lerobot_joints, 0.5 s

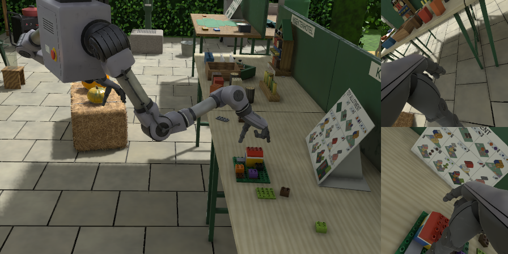R joints 22 5 87 -13 -77 30, 591 -358 103, 1 1 -100, 85 -52 0, 70, tips 15 -11 123, 26 104 125, 5 44 75, -11 40 66, -27 38 59. L joints -39 59 111 24 -30 37, 344 484 25, 0 0 -100, -100 0 0, 96, tips 15 12 123, 26 -105 124, 5 -106 125, -16 -106 122, -40 -102 103. Torso joints 490. Base. Camera -470 -1468 819, 51 76 -40, 84 -54 4
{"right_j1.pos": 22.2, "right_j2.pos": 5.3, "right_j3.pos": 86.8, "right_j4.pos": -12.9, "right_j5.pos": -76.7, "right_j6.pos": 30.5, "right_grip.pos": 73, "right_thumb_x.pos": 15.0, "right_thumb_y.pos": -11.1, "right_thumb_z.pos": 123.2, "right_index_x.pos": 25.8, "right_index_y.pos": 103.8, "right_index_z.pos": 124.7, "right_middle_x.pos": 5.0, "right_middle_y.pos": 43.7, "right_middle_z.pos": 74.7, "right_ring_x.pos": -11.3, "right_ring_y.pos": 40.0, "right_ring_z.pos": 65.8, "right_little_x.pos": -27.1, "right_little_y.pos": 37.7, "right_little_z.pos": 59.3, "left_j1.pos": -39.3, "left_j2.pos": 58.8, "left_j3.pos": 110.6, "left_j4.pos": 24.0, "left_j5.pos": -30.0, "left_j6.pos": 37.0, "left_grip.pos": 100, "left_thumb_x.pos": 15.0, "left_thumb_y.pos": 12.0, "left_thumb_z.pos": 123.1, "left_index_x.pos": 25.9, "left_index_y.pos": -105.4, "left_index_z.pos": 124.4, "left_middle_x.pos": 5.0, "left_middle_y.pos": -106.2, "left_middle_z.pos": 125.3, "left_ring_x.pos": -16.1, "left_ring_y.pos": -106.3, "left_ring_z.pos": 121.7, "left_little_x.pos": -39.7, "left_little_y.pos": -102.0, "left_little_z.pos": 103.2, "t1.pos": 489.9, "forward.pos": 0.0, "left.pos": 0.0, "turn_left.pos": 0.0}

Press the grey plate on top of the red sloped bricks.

{"right_j1.pos": 22.2, "right_j2.pos": 1.7, "right_j3.pos": 85.9, "right_j4.pos": -23.5, "right_j5.pos": -80.8, "right_j6.pos": 43.6, "right_grip.pos": 41, "right_thumb_x.pos": 15.1, "right_thumb_y.pos": 10.6, "right_thumb_z.pos": 114.3, "right_index_x.pos": 23.5, "right_index_y.pos": 81.6, "right_index_z.pos": 115.6, "right_middle_x.pos": 5.0, "right_middle_y.pos": 43.8, "right_middle_z.pos": 73.9, "right_ring_x.pos": -11.4, "right_ring_y.pos": 39.9, "right_ring_z.pos": 65.9, "right_little_x.pos": -27.3, "right_little_y.pos": 37.8, "right_little_z.pos": 59.1, "left_j1.pos": -39.3, "left_j2.pos": 58.9, "left_j3.pos": 110.6, "left_j4.pos": 24.0, "left_j5.pos": -30.0, "left_j6.pos": 37.1, "left_grip.pos": 100, "left_thumb_x.pos": 15.0, "left_thumb_y.pos": 11.9, "left_thumb_z.pos": 123.1, "left_index_x.pos": 25.9, "left_index_y.pos": -105.4, "left_index_z.pos": 124.4, "left_middle_x.pos": 5.0, "left_middle_y.pos": -106.2, "left_middle_z.pos": 125.3, "left_ring_x.pos": -16.1, "left_ring_y.pos": -106.3, "left_ring_z.pos": 121.7, "left_little_x.pos": -39.7, "left_little_y.pos": -102.0, "left_little_z.pos": 103.2, "t1.pos": 489.9, "forward.pos": 0.1, "left.pos": 0.2, "turn_left.pos": 0.0}
